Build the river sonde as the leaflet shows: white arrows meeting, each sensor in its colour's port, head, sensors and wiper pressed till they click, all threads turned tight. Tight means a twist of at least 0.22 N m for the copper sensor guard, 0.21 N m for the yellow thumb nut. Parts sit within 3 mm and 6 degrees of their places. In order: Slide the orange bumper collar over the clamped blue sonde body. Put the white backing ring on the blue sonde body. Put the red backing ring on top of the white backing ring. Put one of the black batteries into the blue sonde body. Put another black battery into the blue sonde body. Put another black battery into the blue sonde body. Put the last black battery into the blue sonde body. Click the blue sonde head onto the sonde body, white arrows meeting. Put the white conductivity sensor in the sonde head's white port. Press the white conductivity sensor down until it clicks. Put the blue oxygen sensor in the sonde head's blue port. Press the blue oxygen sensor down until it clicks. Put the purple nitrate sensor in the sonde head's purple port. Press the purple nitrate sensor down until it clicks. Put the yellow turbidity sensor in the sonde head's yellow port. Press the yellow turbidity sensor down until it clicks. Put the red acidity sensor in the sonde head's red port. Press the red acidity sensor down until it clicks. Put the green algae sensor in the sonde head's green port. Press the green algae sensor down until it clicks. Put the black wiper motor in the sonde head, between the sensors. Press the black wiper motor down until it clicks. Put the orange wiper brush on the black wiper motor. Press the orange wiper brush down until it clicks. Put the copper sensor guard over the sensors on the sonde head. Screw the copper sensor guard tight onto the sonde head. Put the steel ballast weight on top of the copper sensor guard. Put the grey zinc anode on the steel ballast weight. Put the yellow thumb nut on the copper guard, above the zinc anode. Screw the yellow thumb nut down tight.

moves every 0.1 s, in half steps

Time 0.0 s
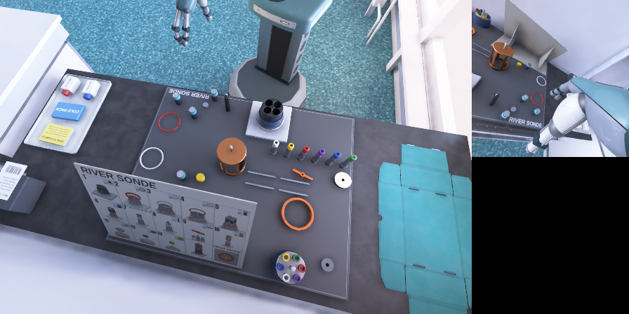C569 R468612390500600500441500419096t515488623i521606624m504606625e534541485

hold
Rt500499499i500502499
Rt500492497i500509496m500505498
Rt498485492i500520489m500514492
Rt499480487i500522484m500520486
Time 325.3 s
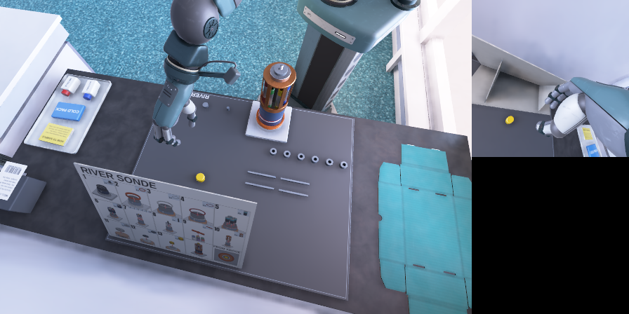C569 R465611303500600501433501426039t515520624i524574625m507574625e539537391

R499552445
R499570471498498501500
R499588489
R501600497498500501500
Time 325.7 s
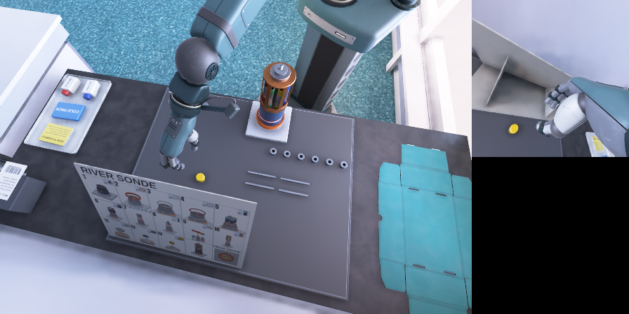C569 R465626296500600501435501424039t515520624i524574625m507574625e535546384

R502604499
R500606500
R500604500
R500594500
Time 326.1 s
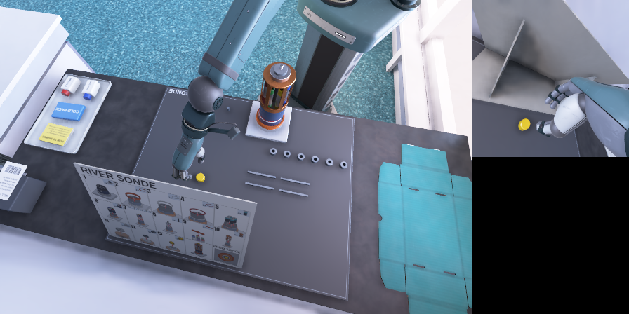C569 R465649296500600500435500424039t515520624i524574625m507574625e532556380

R500580500
R498560501
R499542503
R501522502
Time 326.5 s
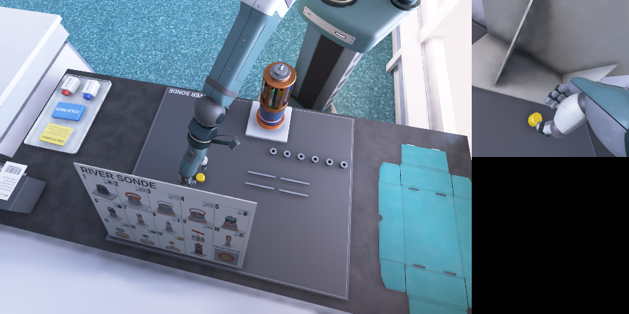C569 R465664296500600500435500424039t515520624i524574625m507574625e529564377

R500506500
hold
hold
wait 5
R499514503
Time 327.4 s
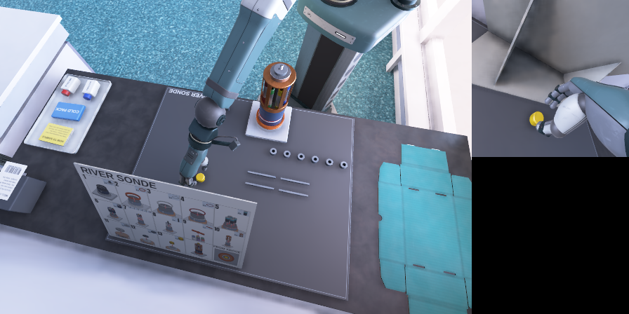C569 R465664296500600500435500424039t515520624i524574625m507574625e529565377

R499528503
R499534503
R498530501
R500524500
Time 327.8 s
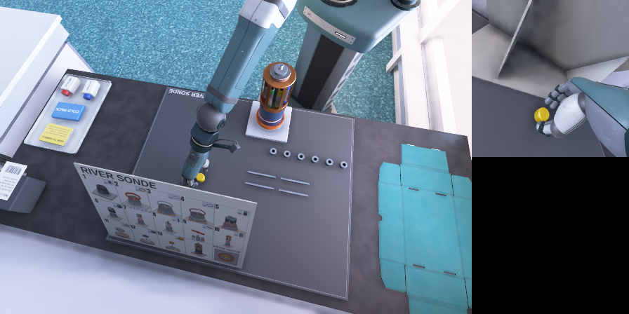C569 R464671296500600500435500424039t515520624i524574625m507574625e528569376

R500518500
hold
hold
hold
Rt500504500i500496500m500495500
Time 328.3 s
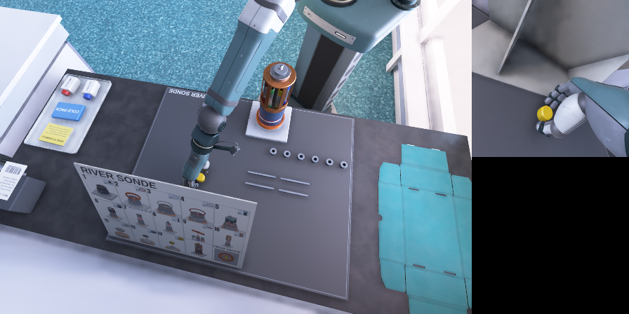C569 R464673296500600500435500424039t515520624i524574625m507574625e528570376

R500502500
Rt500504500i500496500m500495500
Rt500504500i500496500m500495500
Ri500496500m500495500
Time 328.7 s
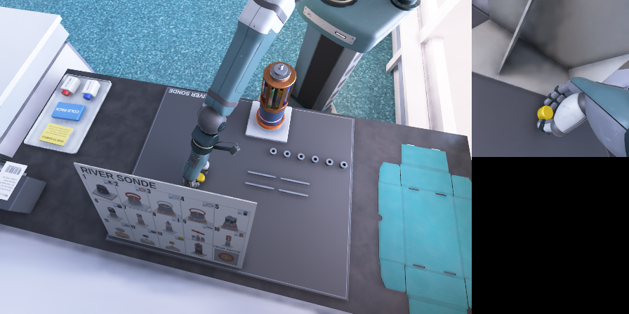C569 R464674296500600500435500424029t515524624i524569625m507568625e528571375

Rt500503500i500496500m500495500
Rt500504500i500495500m500495500
Rm500495500
Rt500499500i500495500m499500500
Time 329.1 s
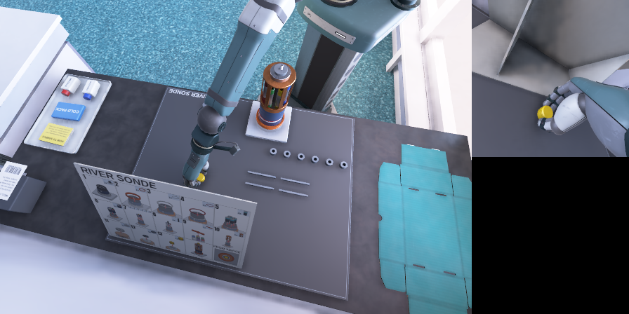C569 R464673296500600500435500424022t515527624i524564625m507563626e528571375

Rt500503499i500499499m500498499
Rt501509498i499498499m500497498
Rt501513497i499497499m500494498
Rt501510498i499497499m500496498
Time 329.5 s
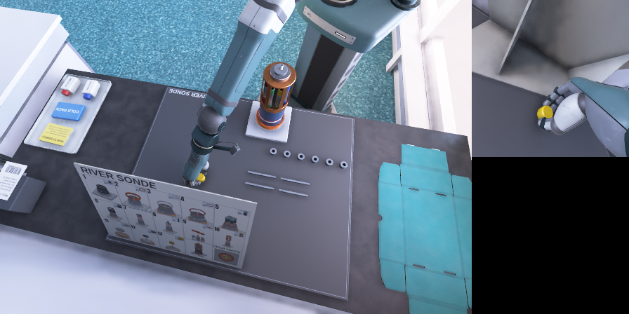C569 R464673296500600500435500424021t515528624i524564625m506563625e528571375

Ri500495499m500495498
R501488502
R502470504
R509454509t500509498
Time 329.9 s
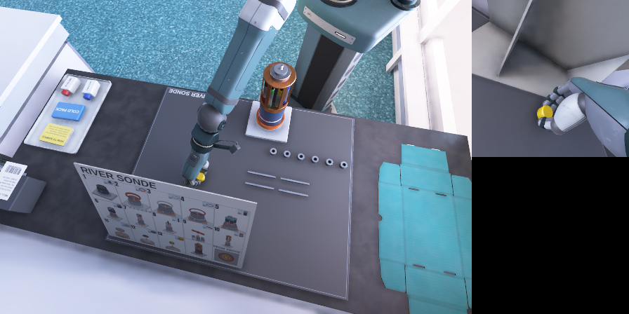C569 R465671297500600500435500424020t516528624i524564625m507562625e528568376

R522440518
R535432530t500510498
R545426540500498500500t501511497i499495498m499494498
R551424544t501512497i499494498
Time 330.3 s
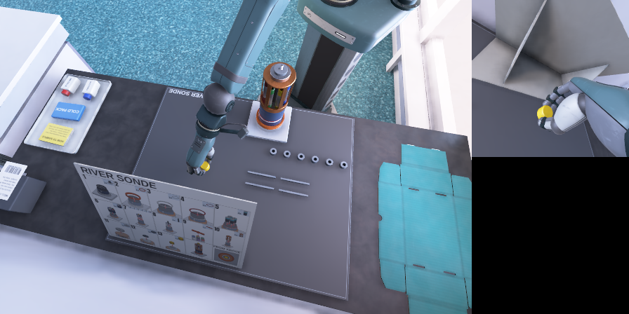C569 R472656303499600499435499424020t515528624i524563625m507562625e533551381

R552424546502498499500
R553424548t501512497
R554424547502498499500
R554424547502498499500
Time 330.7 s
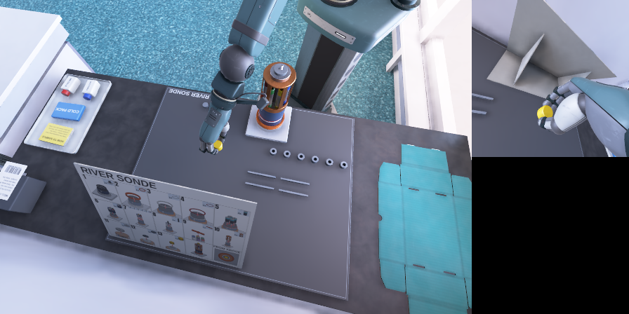C569 R483640313499600499436499423020t515528624i524563625m506562625e543533391

R554426547502498499500
R555428548502498499500
R557428548502498499500
R557428548502496499500
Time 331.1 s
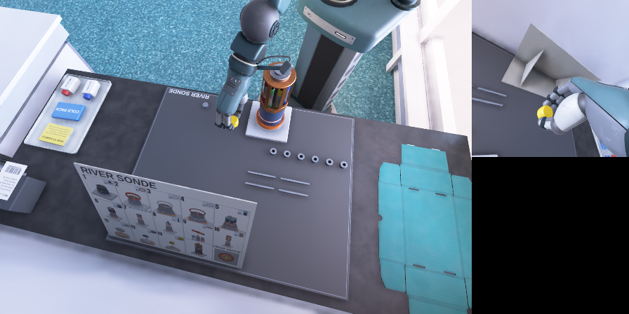C569 R495624323499600499438499422020t515528624i524563625m506562625e555520405

R558428549
R559430551502498499500
R559432551502496499500
R562436552
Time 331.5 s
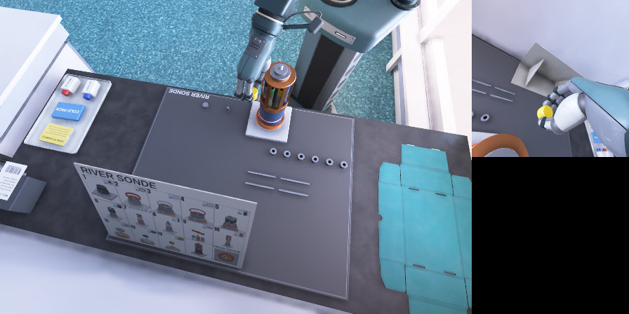C569 R508609334499600499440499420020t515528624i524563625m506562625e568511421

R562440554501496497500
R562450552502496499500
R556466546502496499500
R546484538504496498500
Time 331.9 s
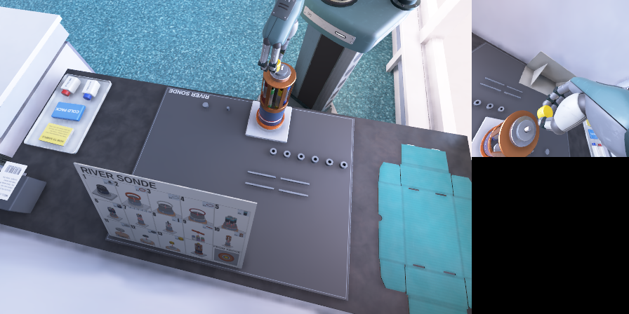C569 R521598346499600499442499418020t515528624i524563625m506562625e581509437

R533502526
R519510515502498499500
hold
R503502501
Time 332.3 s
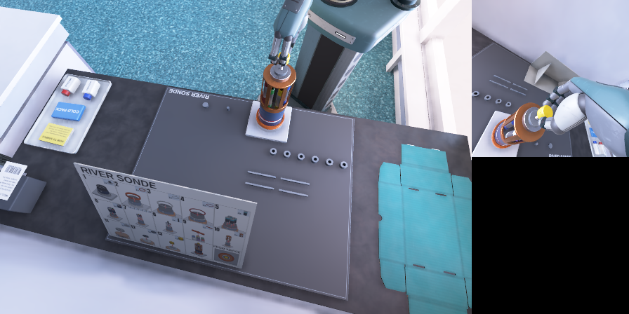C569 R525599350500600500444500417020t515528624i524563625m506562625e584509441

hold
hold
R500508500
R498518501
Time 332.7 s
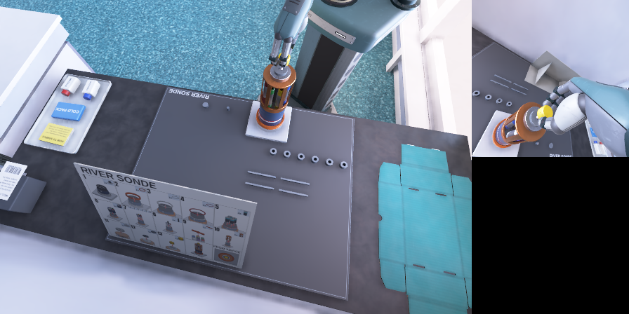C569 R526601350500600500444500417020t515528624i524563625m506562625e584509441

R498520501
R500518500
R500514500
R500510500
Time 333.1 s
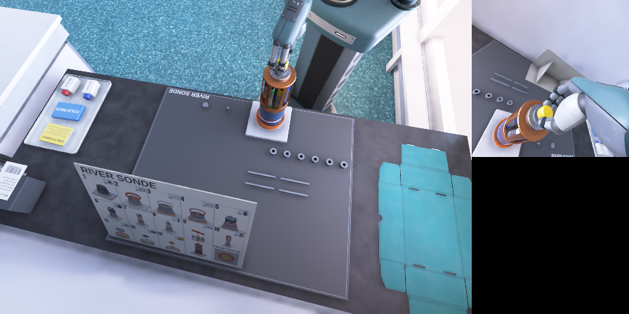C569 R526604350500600500444500417020t515528624i524563625m506562625e583509439

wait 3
Rt501506498i499497499m500497499
Rt500499500i500499500m500499500
R500496500t500498500i500502500m500502500
R500494500t500496500i500504500m500504500
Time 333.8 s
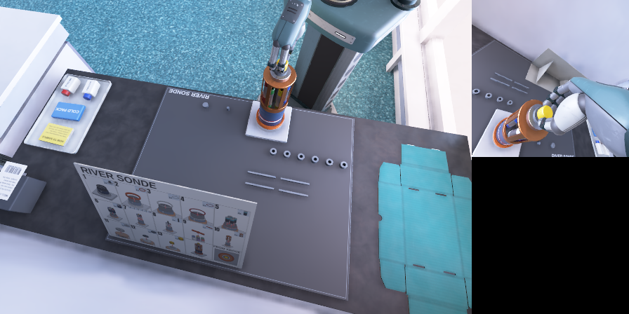C569 R525604350500600500444500417023t515526624i524564625m506563626e582509439

R501488502t500490500i500511500m500513500
R501480502m500513500
R500476500t500495500m500508500
R500472500
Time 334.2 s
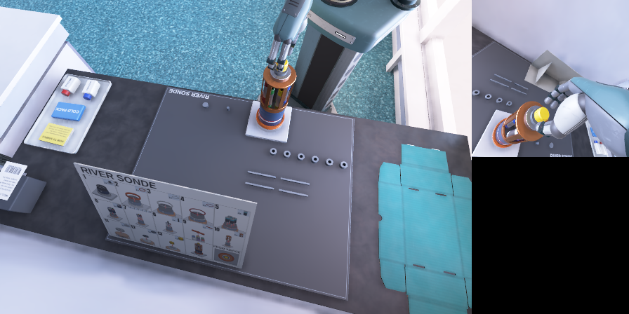C569 R526601350500600500444500417043t515518624i524575625m506576625e584509441

R502466499
R504464498
R502476499
hold
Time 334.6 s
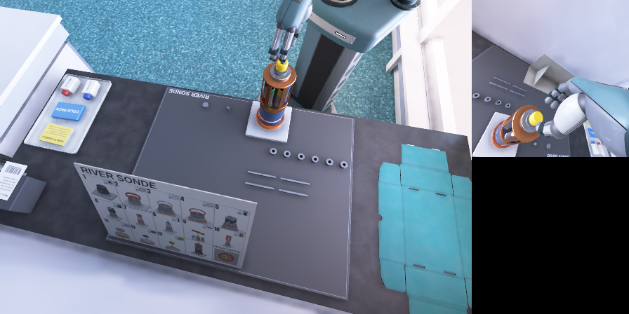C569 R526594350500600500444500417042t515518624i524575625m506576625e585509444

hold
hold
Rt500499500i499502500m500499500
Rt500493502i498509502m500490495
Rt500482501i495520501m499477480
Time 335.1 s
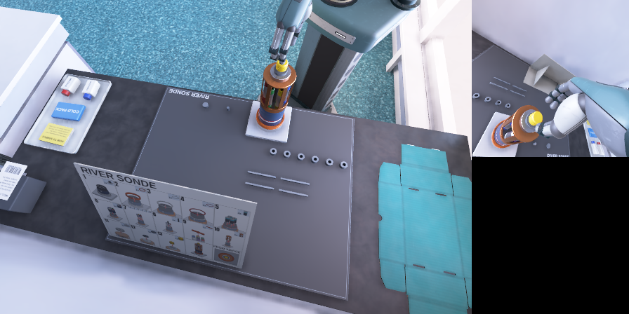C569 R526594350500600500444500417046t515514625i523581627m506570623e585509444

Rt500475500i493525499m500471461
Rt500477498i494521497m500479456
Rt500485497i495512497m501490473
Rm501498487
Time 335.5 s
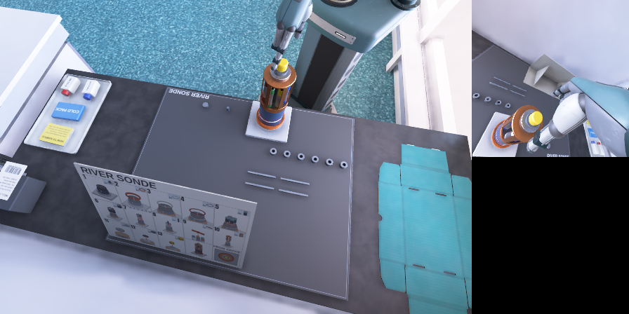C569 R526594350500600500444500417070t515489623i516605624m506543578e585509444

Rm500500495
hold
R500508500t500516502i500489502
R497524499
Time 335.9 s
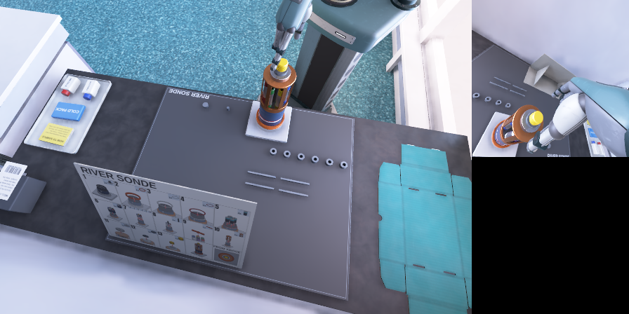C569 R526595350500600500444500417062t515495624i515600625m506544574e585509443

R497536499t500515501i500485501
R500538500t500509500i500488500
R500532500t500509500i500489500
R500524500t500511500i500489500
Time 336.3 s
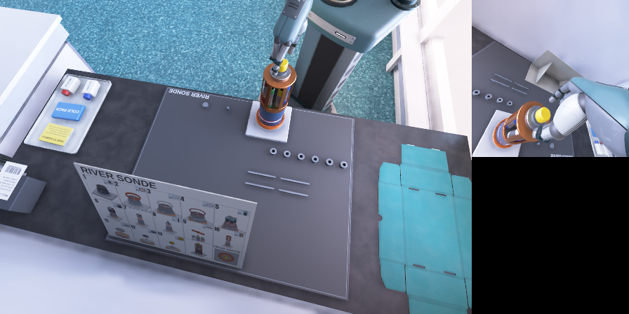C569 R526603350500600500444500417040t515509625i515585626m506544574e583509440

R500516500t500511500i500489500
Rt500509500i500489500
Rt500507500i500495500
Rt500502500i500496500
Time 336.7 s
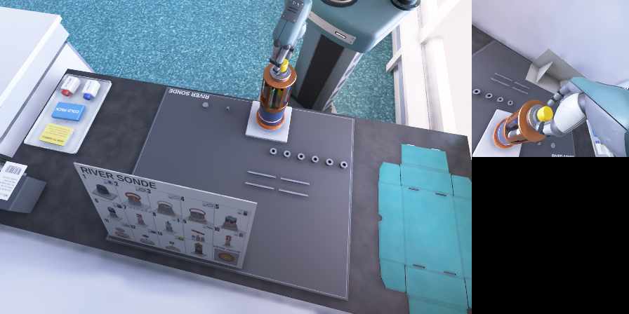C569 R526604350500600500444500417024t515520625i515574626m506544574e582509439

Rt500499499
Rt500504499i500492499m500500499
Rt500505500i500494500m501500500
Ri500495500
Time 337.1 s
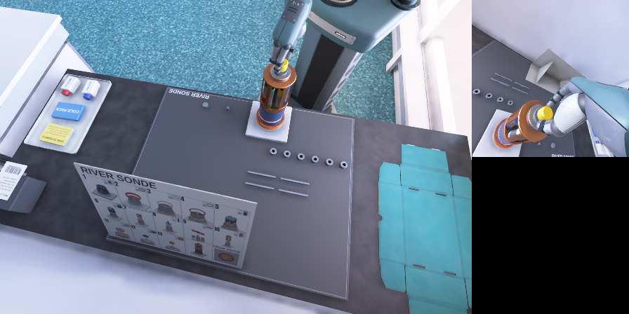C569 R526604350500600500444500417018t515523624i515568625m506543574e582509439

Rt500504500i500496500m500500501
Rt500505500i500495500
Rt500505500i500495500
Rt500505500i499500500
Rt500504499i500495499
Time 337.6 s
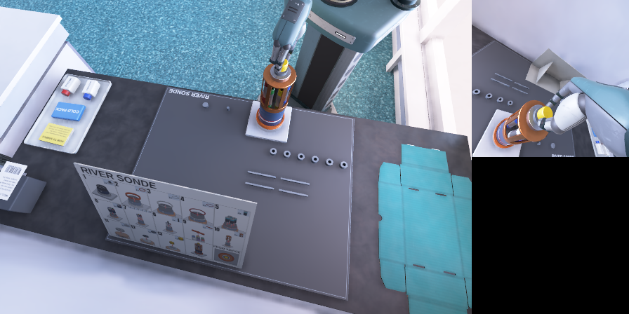C569 R526604350500600500444500417013t515527625i515566626m506543574e582509439

Rt501509497i502490497m500500497
Rt501512496i502485495
Rm500500497
Rt502514497i502486496m500500497
Rm500500497
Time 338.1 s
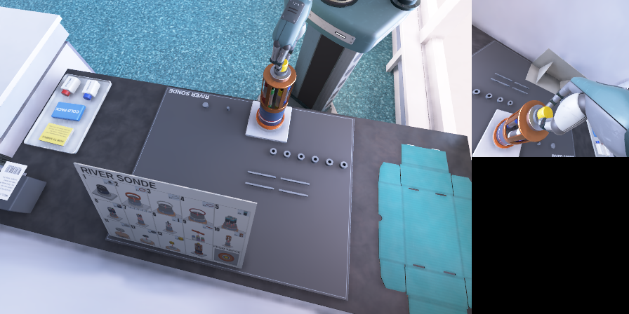C569 R526604349500600500444500417012t515527624i515564625m506544571e582509439

Rm500500497
hold
Rm500500497
hold
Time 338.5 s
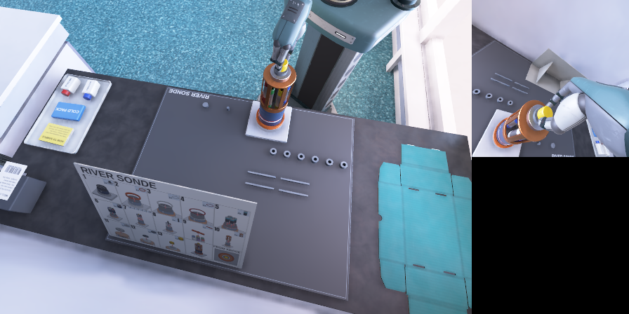C569 R526604350500600500444500417011t515528624i516564625m506544567e582509439

hold
Rm500500497
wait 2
Rm500501499
hold
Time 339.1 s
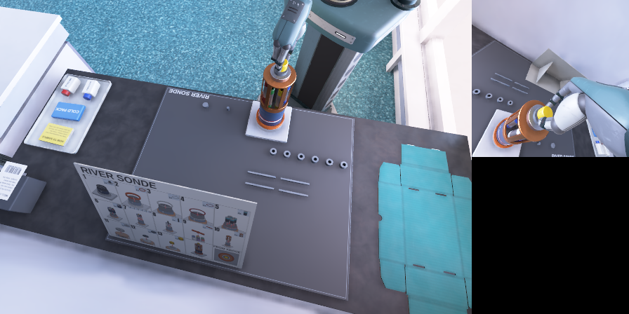C569 R526604350500600500444500417012t515528624i516564625m506545563e582509439

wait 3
Rt501507498i501493498m500500501
Rt500496500i500504500m500500502
Rt498495500i502505500m500500503
Rt493497500i507503500m500500503
Rt487502500i512498500m500500503
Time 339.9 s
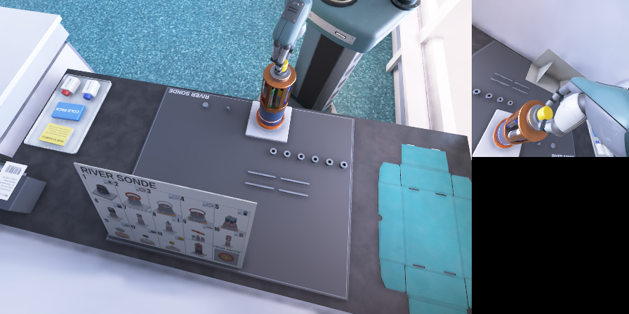C569 R526604350500600500444500417018t511524624i520568625m506544566e582509439

Rt485507500i514493500
Rt489509500i510492500
Rt498510500i502490499m500500501
Rt508513499i495488497
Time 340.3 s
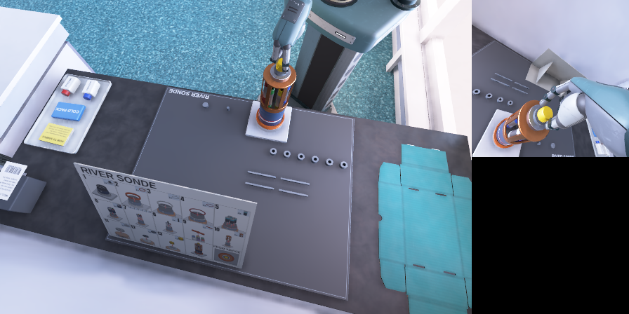C569 R526604350500600500444500417004t499533625i531559625m506544568e582509439

Rt512514499i492486496m500500501
Rt513509499i494490497m500500501
Ri494491497
Rt513508498i494491496
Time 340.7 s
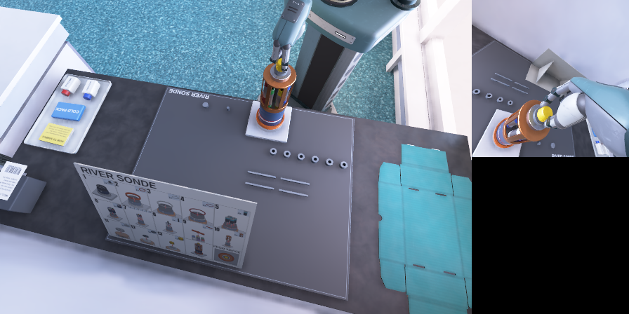C569 R526604350500600500444500417004t503533625i528558626m506544569e582509439

Rt513509498i493491496m500500501
Rt513511496i493490495
Rt513512496i493490495
Rt513513495i494489495
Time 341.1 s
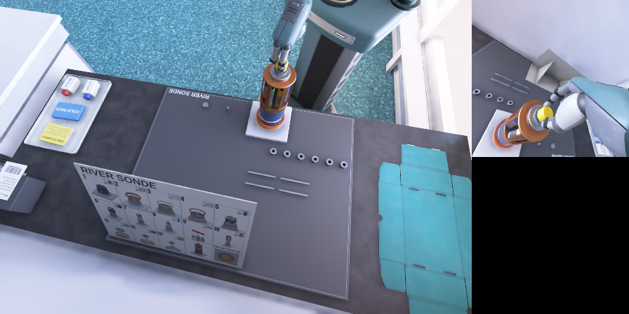C569 R526604350500600500444500417010t509529625i521562625m506544570e582509439

Ri495488496
Rt510515496
Rt504499500i498502500
Rt502496500i499505500
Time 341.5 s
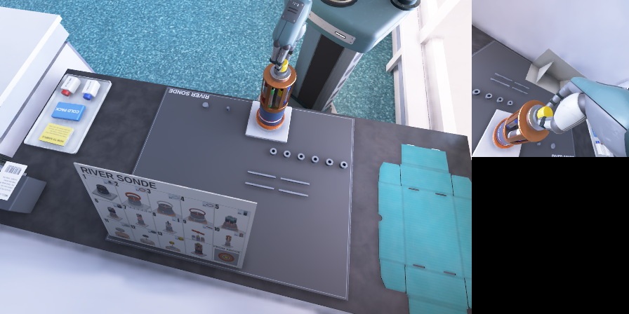C569 R526604350500600500444500417013t516527625i515565626m506544570e582509439

Rt500495500
Rt495497500i504503500
Rt488501500i511499500
Rt483506500i515495500
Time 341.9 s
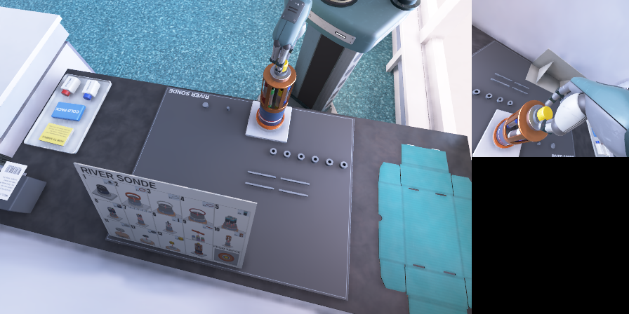C569 R526604350500600500444500417017t509524625i522568626m506544570e582509439

Rt485508500i514492500
Rt494509499i506491499
Rt504512499i497489498
Rt511514498i492486496
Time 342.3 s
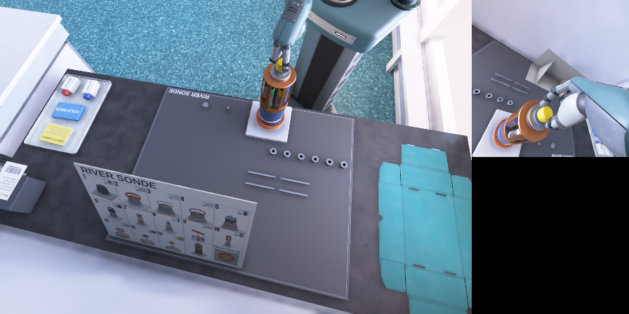C569 R526604350500600500444500417002t500534624i530558625m506544570e582509439

Rt513509500
R500500500i494491497
Rt513508499
Rt513509498i493491496
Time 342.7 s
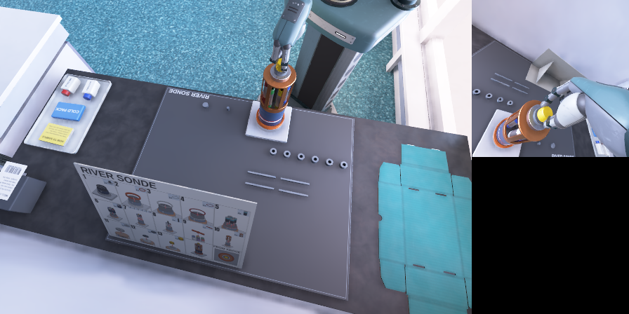C569 R526604350500600500444500417005t503532625i527559626m506544570e582509439

Rt513510497i493490496
Rt514512496i493490495
Rt513513496i494489495
Rt512514495i495488495
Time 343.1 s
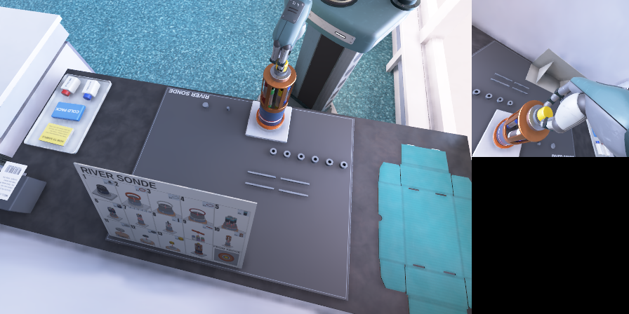C569 R526604350500600500444500417010t511529625i519563626m506544570e582509439

hold
Rt505500500i497501500
Rt503497500i498503500
Rt502495500i498505500
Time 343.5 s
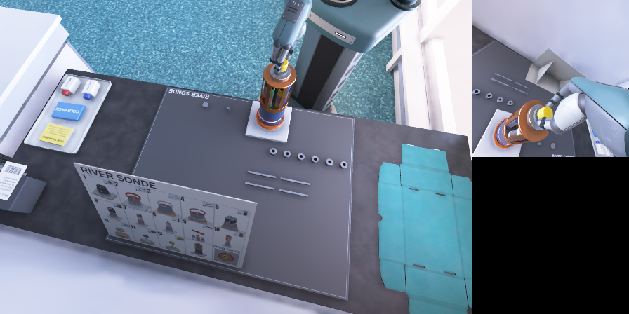C569 R526604350500600500444500417014t516526625i515567626m506544570e582509439

Rt498496500i501503500
Rt491499500i508501500
Rt485504500i514496500
Rt484508500i515493500
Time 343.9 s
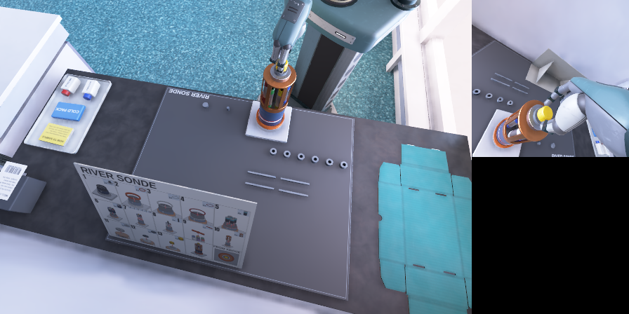C569 R526604350500600500444500417016t505525625i525567626m506544570e582509439

Rt490509500i509491500
Rt500511499i501490498
Rt509514499i494487497
Rt512514498i493486496
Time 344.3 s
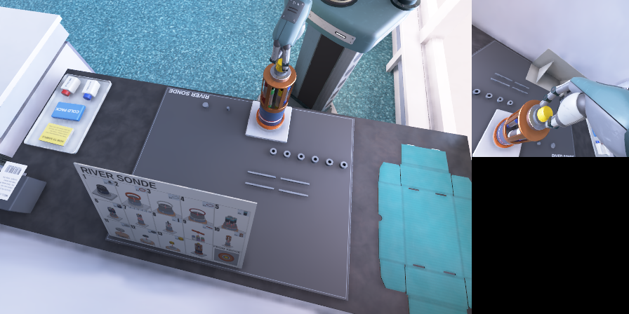C569 R526604350500600500444500417002t501534625i530558625m506544570e582509439

Rt513508499i494490497
Ri494490496
Rt513508498i493490495
Rt513509497i492490495
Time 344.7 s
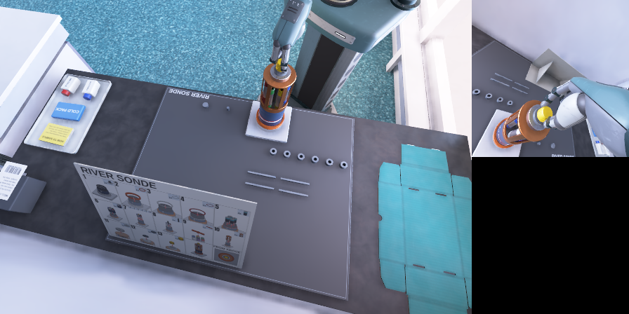C569 R526604350500600500444500417005t503532625i527560625m506544570e582509439

Rt514511496
Rt514512496i493489495
Rt513513496i494488496
Rt512515496
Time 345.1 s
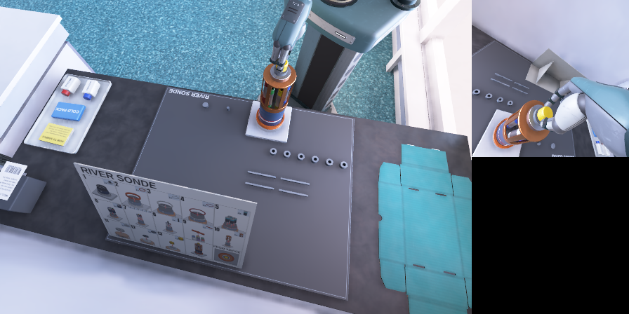C569 R526604349500600500444500417012t511528625i518564626m506544570e582509439

Ri498486496
Rt504499500i498501500
Rt502496500i498504500
Rt499495500i499504500
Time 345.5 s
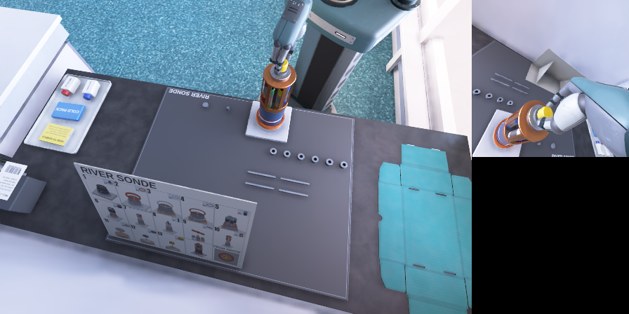C569 R526604350500600500444500417016t517526625i515567626m506544570e582509439

Rt494497499i505502499
Rt487501500i512498500
Rt484507500i516494500
Rt487509500i512492500
